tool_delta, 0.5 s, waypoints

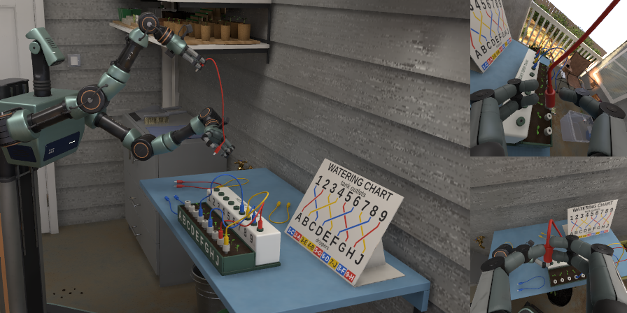R -104 266 2012, 77 61 18, 23 0 -97, 6, tips 0 -13 129, 12 9 131, -12 11 131. L -42 573 2020, 18 29 -94, -81 -49 -31, 28, tips 0 23 129, 12 -22 131, -12 -22 130. Base. Camera 842, 1 28 96, 100 -2 0

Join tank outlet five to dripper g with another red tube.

R500500500500500500494t500513492i500489494m500488493 L500501494499501502489t500494500i500505500m500505500 B500500500
